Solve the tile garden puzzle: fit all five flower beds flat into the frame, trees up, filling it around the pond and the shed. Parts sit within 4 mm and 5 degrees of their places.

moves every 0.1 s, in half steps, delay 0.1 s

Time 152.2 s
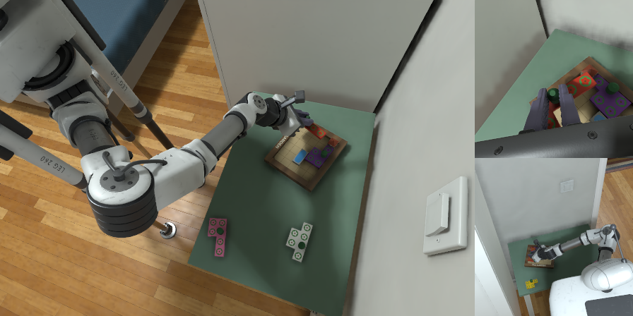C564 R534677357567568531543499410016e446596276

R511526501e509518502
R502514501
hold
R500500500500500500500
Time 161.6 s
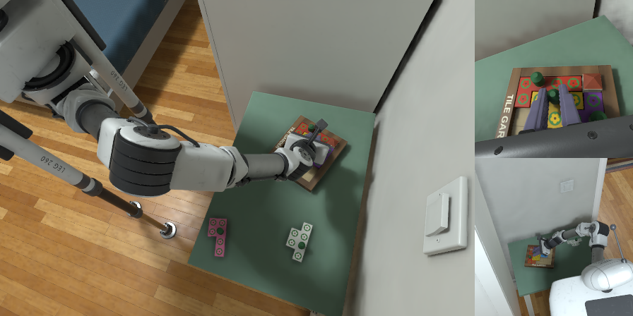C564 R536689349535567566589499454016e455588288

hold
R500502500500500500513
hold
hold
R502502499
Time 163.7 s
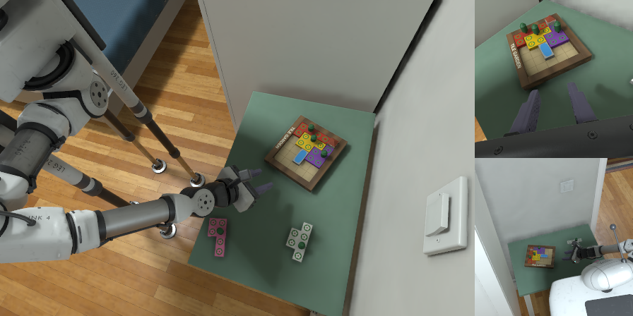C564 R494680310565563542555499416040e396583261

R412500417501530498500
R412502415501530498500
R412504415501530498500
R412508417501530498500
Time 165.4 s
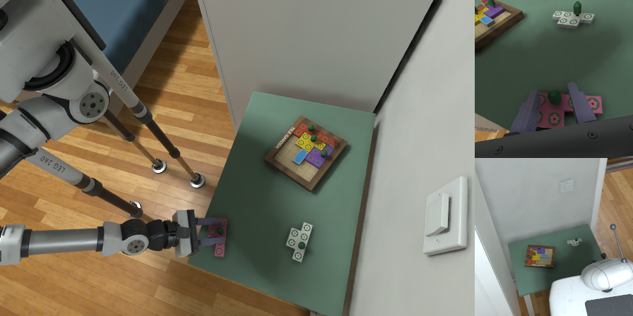C564 R464693280578561515519500402040e348600268

R500502500
R500500500501502502460
hold
R500500500500500500500
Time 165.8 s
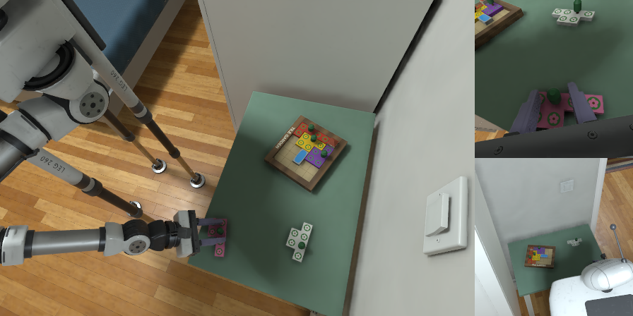C564 R464694280578561515519500402040e348602268

hold
hold
hold
R500496500
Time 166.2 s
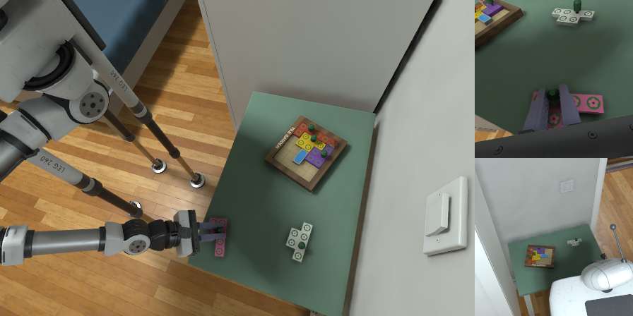C564 R464694280578561515519500402016e348601268

R502476499
R506452498500504500500
R525434500500514500500
R546434503500526500500e469544508
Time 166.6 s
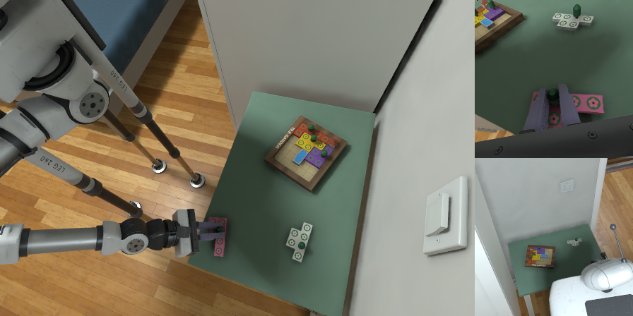C564 R464689280578561514518500402016e348597269

R559456503500534500500
R559480505499540498500
R557494506499542498500
R556496508499542498500
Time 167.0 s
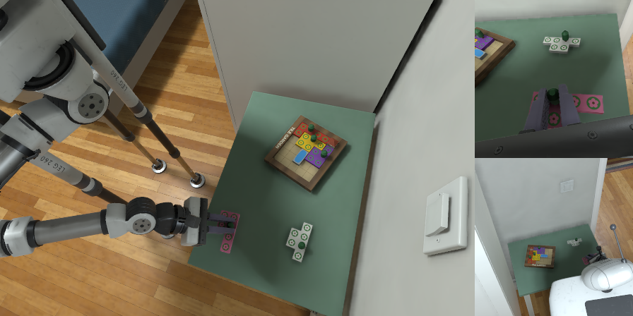C564 R475681281579561497497500400016e344616269

R552500511500542500500e576630491
R549500512500540500500
R538500511500532500500
R527500509500524500500
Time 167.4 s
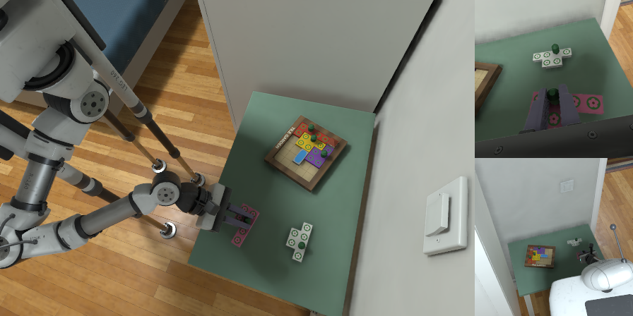C564 R487680284575561473466500406016e361648267

R519502510500520500500e562520490
R518504512501520502500e579434453
R520504513501520502500e613342427
R526500512498522501500e631344441
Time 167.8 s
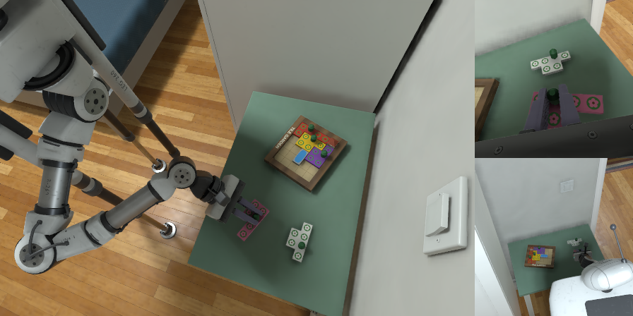C564 R492681286569561462452500412016e377637259

R526498512498524501500e614432477
R529500515500528500500e597512500
R530500519500534500500e606538512
R535500524500540500500e631516518
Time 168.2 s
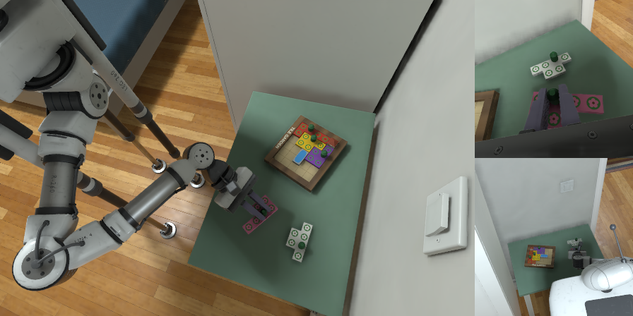C564 R498680289562560450437499422016e400632257

R534502528500540500500e641490527
R532500529500540500500e637474535
R530498529498540501500e628470541
R531498531498540501500e620472549
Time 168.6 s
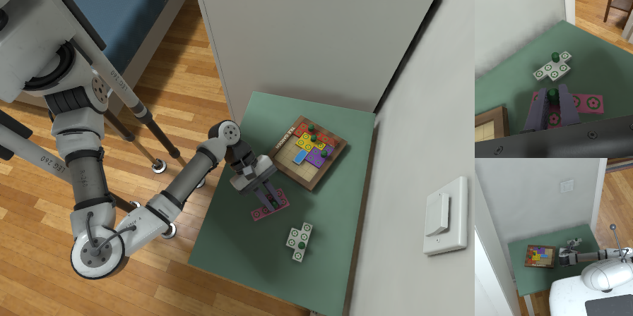C564 R505680294545560434418500443016e427628263

R529500532500540500500e610472556
R527500534500542500500e600472559
R526500535500540500500e593470565
R524500537500540500500e586468569
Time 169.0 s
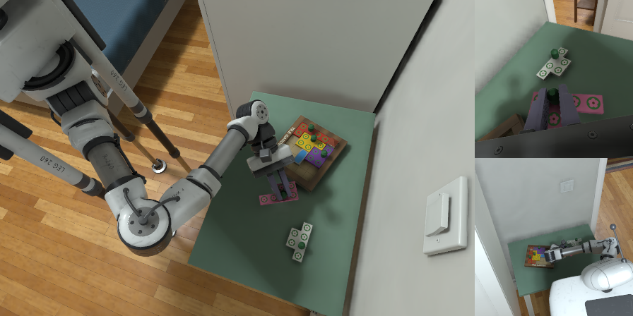C564 R511680301525559423405500470016e448622276

R524500537500540500500e581458574
R523500540500540500500e575456576
R523500540500540500500
R521500540500540500500
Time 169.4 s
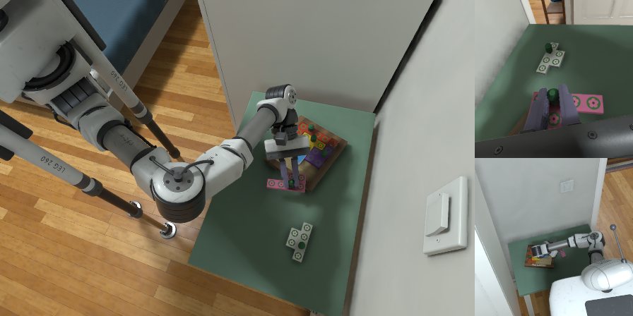C564 R515679308505559420400501494016e460616287

R521502542501540502500
R522500544500540500500
R522504544500540500500
R518514537500534500500e533498570
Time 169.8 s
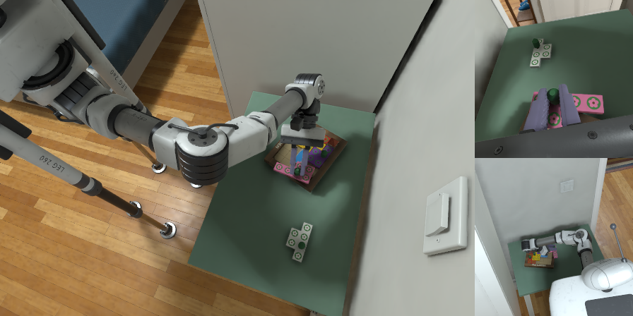C564 R520679317482560422403501523016e471612303

R510528524500522500500e522502552
R505528511500510500500e512502532
R501516504
hold
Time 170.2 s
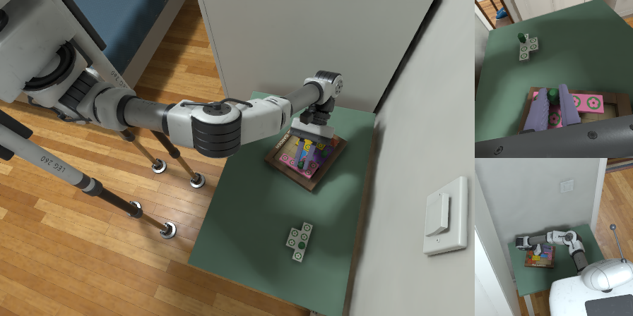C564 R523684322468560426409501540016e476612315

hold
hold
R501508498501502498500
R501518498503504495500e501498502
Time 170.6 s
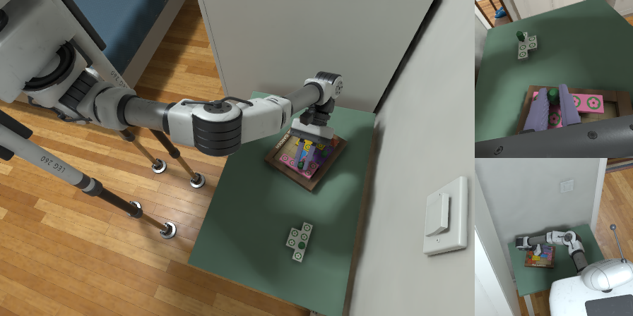C564 R523684322469560427409502541016e476612314

R501522498e502494508
R502518499501502498500e505494513
R500516500
R499512498
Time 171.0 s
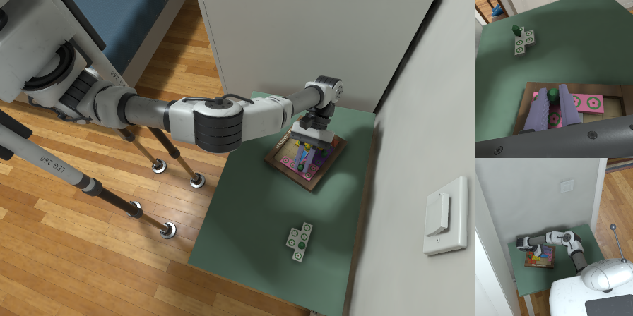C564 R523688322469562428409503542016e477611316

R499508498
hold
hold
R500502500500500500513
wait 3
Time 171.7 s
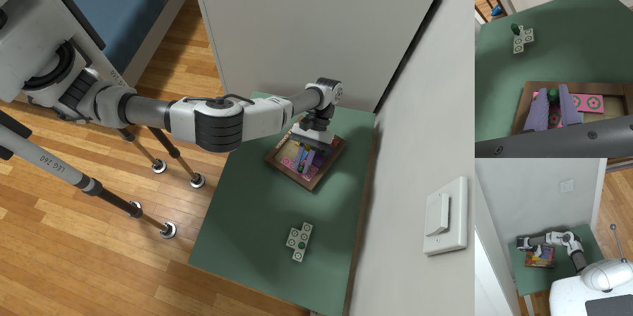C564 R523689322468562428409503542016e477612316

hold
hold
R500488500
R500464500
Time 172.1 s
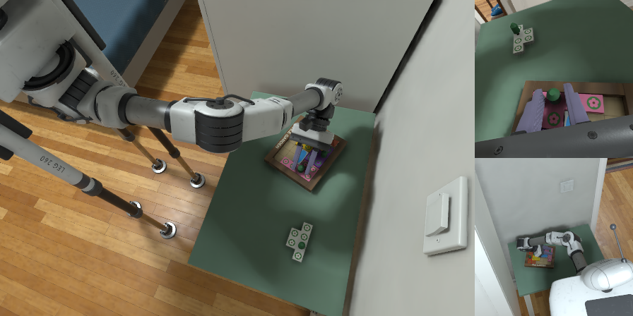C564 R523689322469562428409503542029e477612316

R498450478500494500511
R496452437502486499500
R493468403504478499500
R491484387504474499500
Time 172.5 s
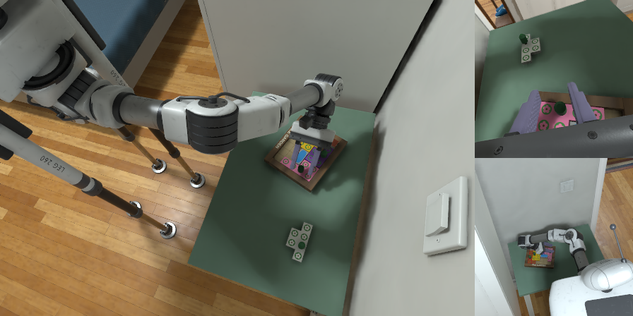C564 R523681317472562427408503538040e474605311

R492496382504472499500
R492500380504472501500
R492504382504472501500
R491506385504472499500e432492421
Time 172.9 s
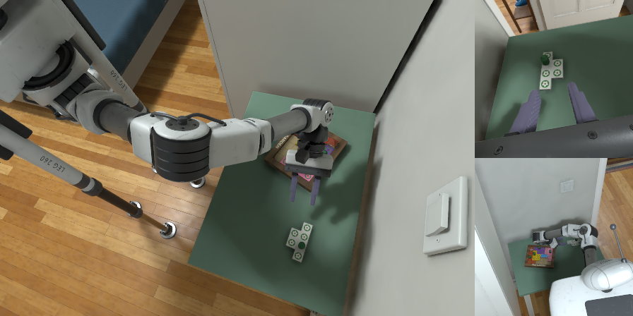C564 R521679292486564424402503520040e464596295

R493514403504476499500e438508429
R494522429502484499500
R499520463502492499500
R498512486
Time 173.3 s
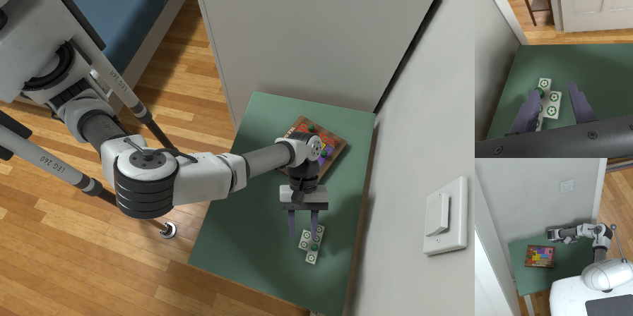C564 R519682272499565424400502503040e452596282

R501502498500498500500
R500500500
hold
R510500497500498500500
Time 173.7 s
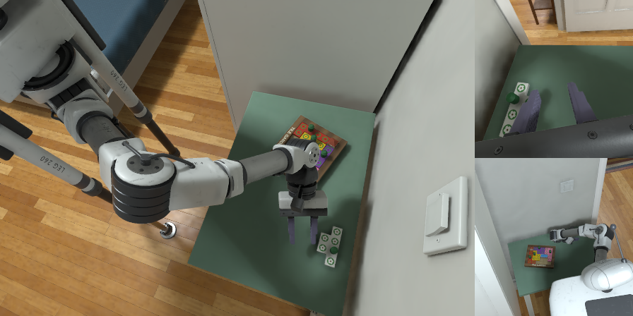C564 R519683270500565424400502502040e451596281

R530502494500496500500
R555502490500490500500
R578502484498486499500
R580500481498484499500
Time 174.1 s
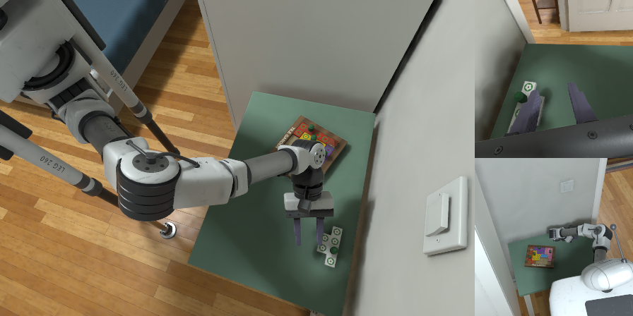C564 R527683269504565424400502497040e455599283

R563500488498486501500
R539500492
R518500497499496498500
hold
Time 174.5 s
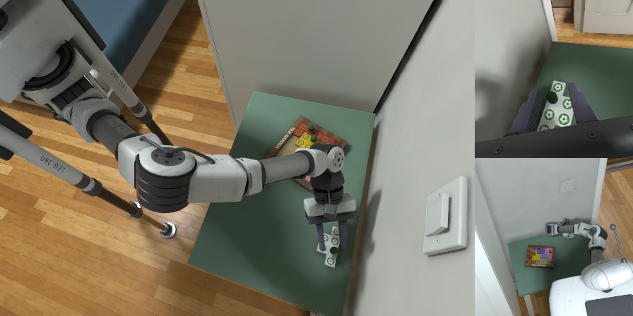C564 R538683266509564424401501490040e458602286

hold
hold
R502502499500494500500
R502502499500486500500
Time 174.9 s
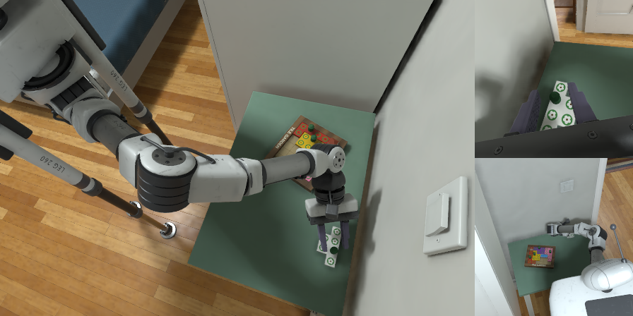C564 R539683266510564424401502489040e458602286

R503502497500478500500
R503506495500476500500e477498477
R506522490500482500500e481524476
R505538488500490500500e492538484
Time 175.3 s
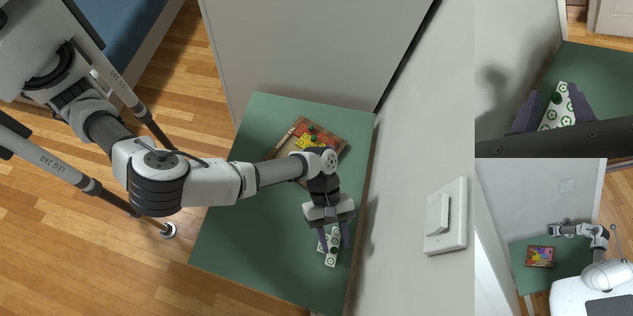C564 R539684266521564426403502474040e454602282

R504542491
R501530496
R500516500
hold
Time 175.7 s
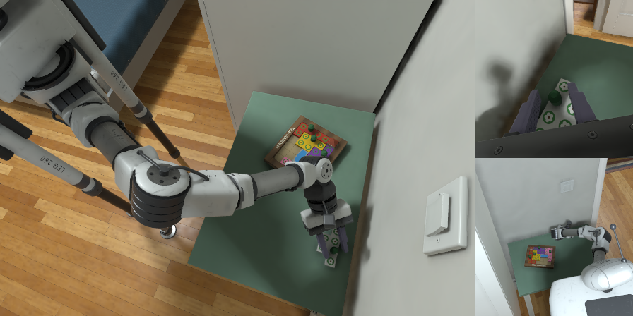C564 R540691264523564426404502472040e454607281

hold
R500500500500500500460
hold
hold
hold
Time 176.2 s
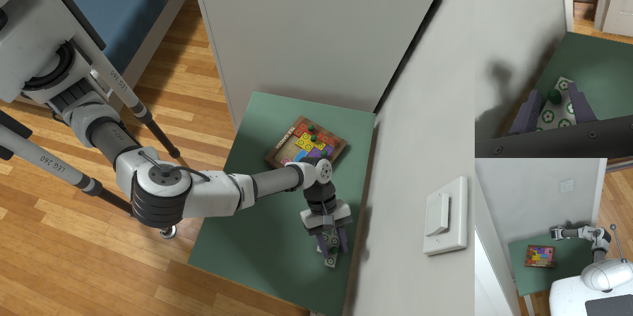C564 R540692264523564426404502472039e454607281

hold
hold
R500496500
R500474500
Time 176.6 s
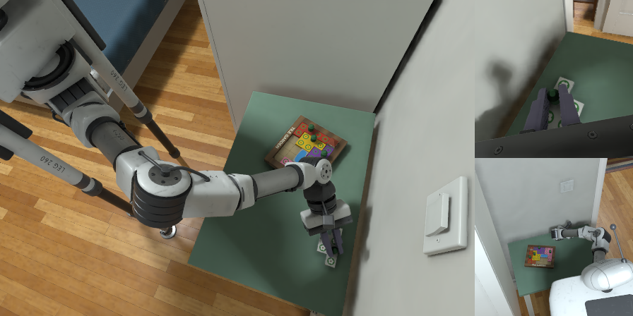C564 R540692264523564427404502472016e454607281

R501448502500498500500
R499426513500488500500
R498420523500476500500
R498440532500466500500
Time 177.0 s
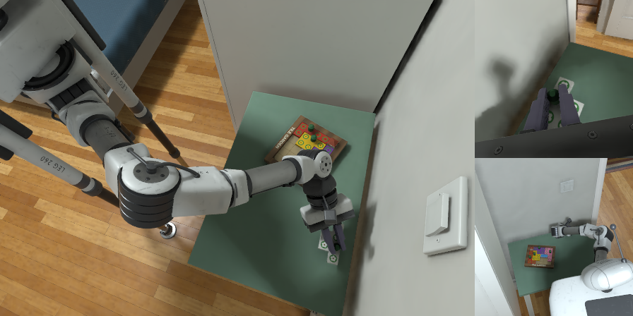C564 R540681266527564428406502466016e452601280

R497470536500460500500e455480470
R496494540500458500500e457498468
R496500542500458500500
R496498542500458500500
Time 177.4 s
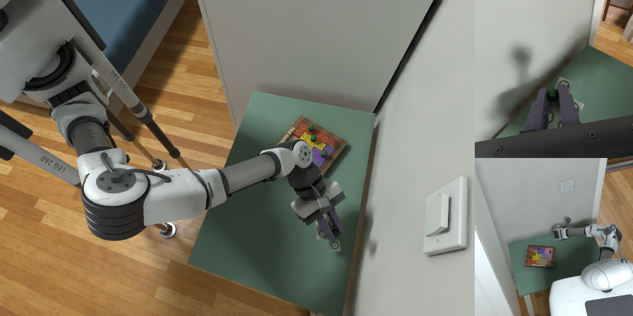C564 R539675275548564439421501439016e441594273

R495500543500458500500
R495500543500460500500
R493502545500460500500e463500478
R493500543500458500500e458512474
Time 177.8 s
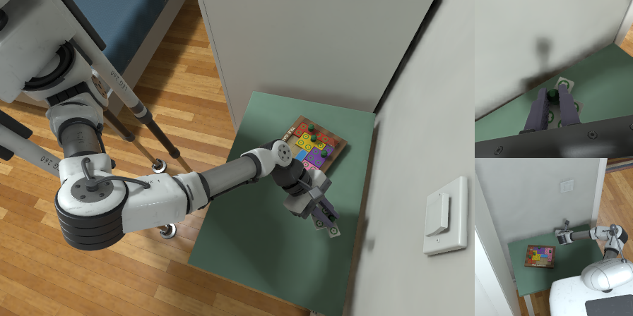C564 R538675282561564453439500421016e436592271

R493500543502458499500e459510476
R493500543502458499500e464500482
R491500546500458500500e464506482
R491500546500458500500e462518479
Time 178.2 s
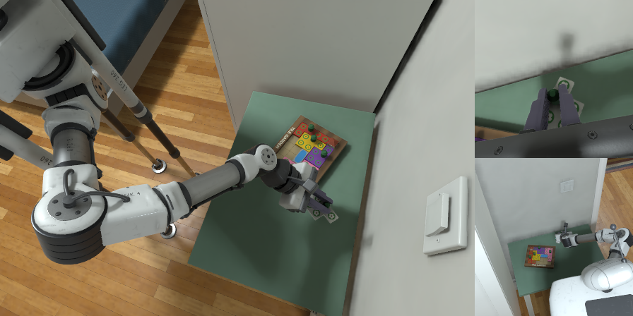C564 R536676293573564475468499405016e427593265

R491500544500458500500e462524479
R491498544500458500500e467518484
R489500546501458502500e472514487
R489500546501458502500e477510490
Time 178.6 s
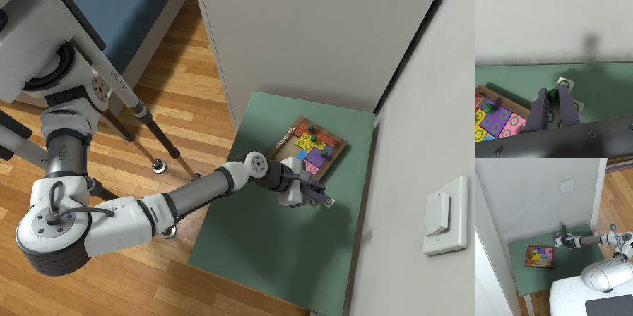C564 R533676302576565498498499400016e420597262

R489502544500458500500e484496496
R487502545502458499500e494486502
R485502545501458502500e504470509
R485502545501458502500
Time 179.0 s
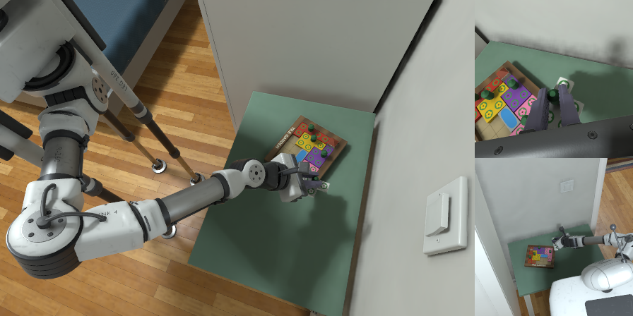C564 R531676310574565517523500403016e418596261

R485504545500458500500
R485502545500458500500
R484502543501460502500
R484500543501460502500e553434554
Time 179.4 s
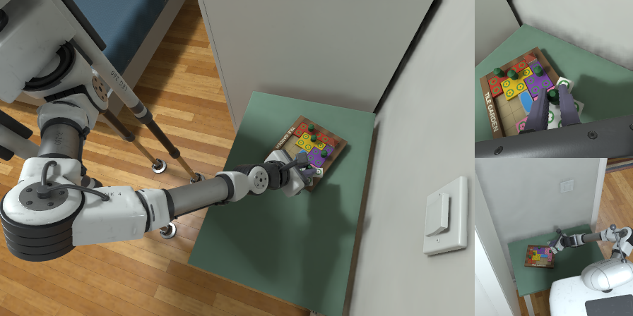C564 R528676320564565540554499416016e426581270

R482500544501458502500
R480502544500458500500
R482502544500458500500
R482500542500458500500e531496523
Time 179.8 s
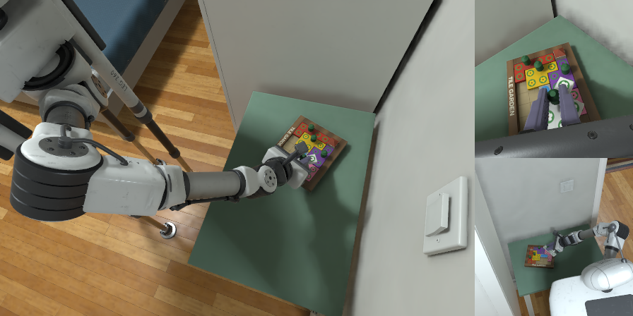C564 R524676329550565557576499435016e435573279

R482500542500458500500e527504518
R481502540502458501500e529506517
R482500542501458502500
R482500542500458500500
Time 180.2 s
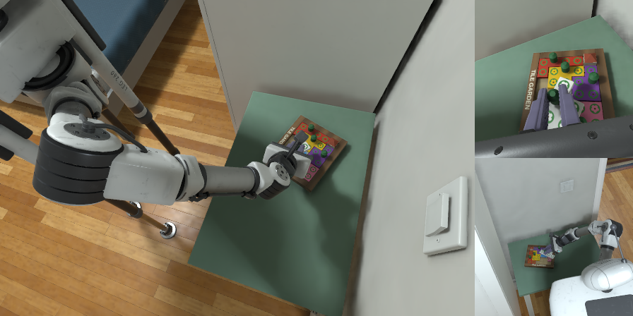C564 R521676336532566568590500457016e440574282

R481502540500460500500
R481510538502460499500
R482522536500462500500
R488536526500472500500
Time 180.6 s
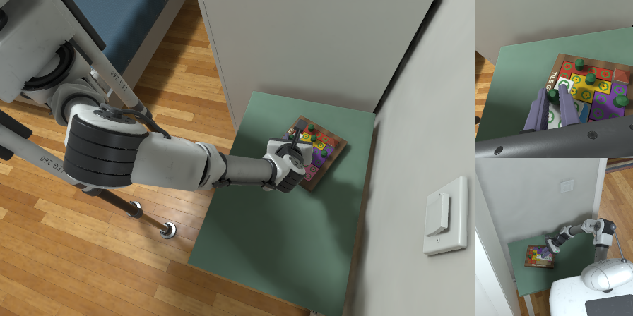C564 R517678345509566575599500488016e449577288

R493542514500486500500
R497530503
hold
hold
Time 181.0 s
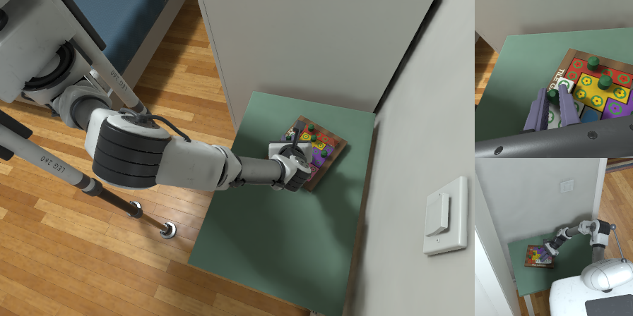C564 R516684347504566575600500494016e453581288

hold
R502506501499500498500
R505512503499500496500
R505516503
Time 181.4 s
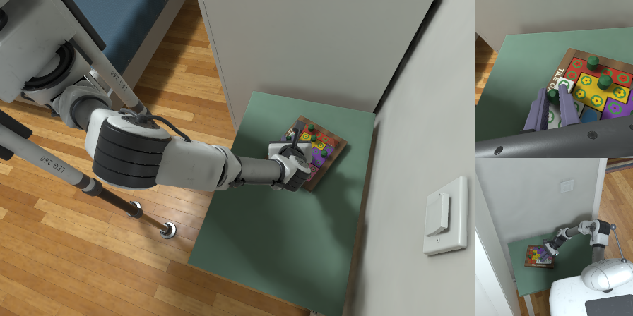C564 R516685347505566575600500494016e453582288

R502516501
R500516500
R500514500
R500510500500502500500
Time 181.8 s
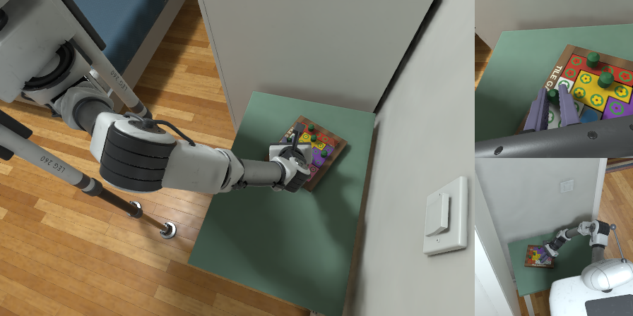C564 R517689348505566575600499494016e454585288

hold
hold
R500502500500500500513
hold
hold
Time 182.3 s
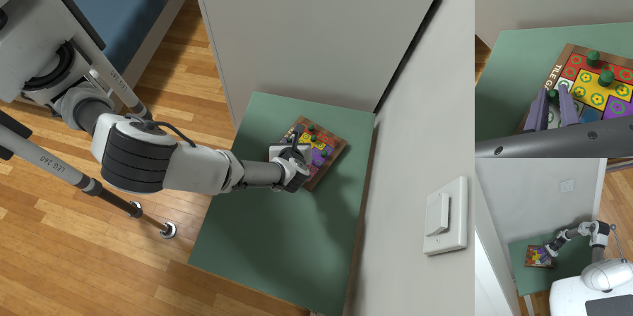C564 R517689348506566575600499493016e454585288

hold
R500496500
R500480500
R499458498500500500540
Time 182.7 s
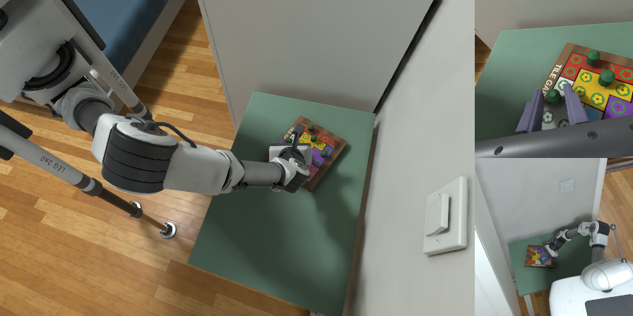C564 R517689348506566575600499493029e454585288

R500430500500500500540e476452504
R500408500500500500540e469440506
R502402499502500499540e460448496
R502430501502500499538e468474488
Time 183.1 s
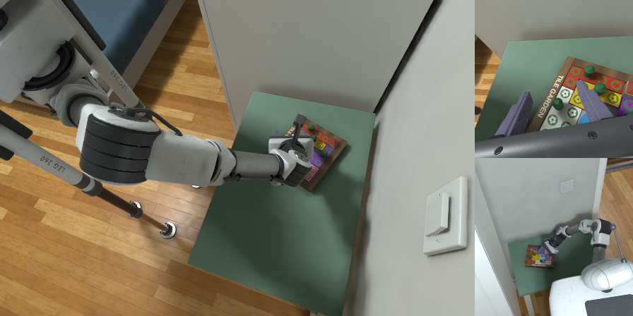C564 R517676348506566575600499493072e450576289

R502468499
R500494500
hold
hold
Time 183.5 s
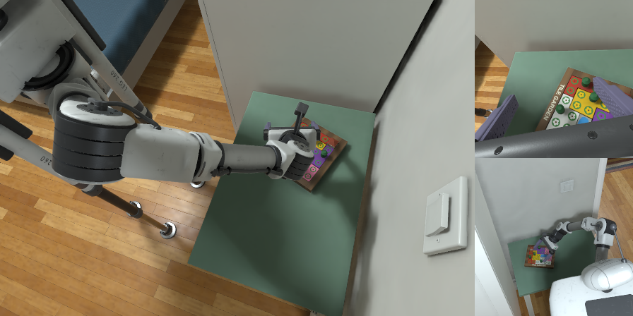C564 R517667348506566575600499493110e445572287

hold
hold
hold
hold
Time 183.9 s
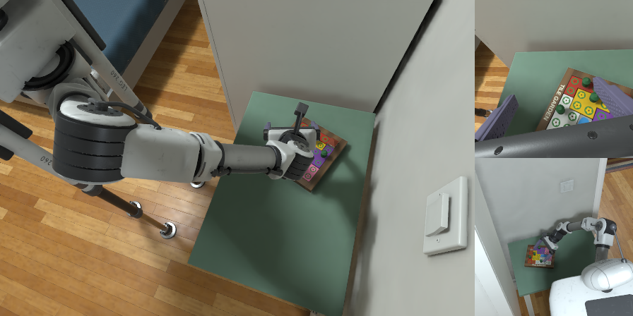C564 R517667348506565575600499493110e445572287

hold
hold
hold
hold
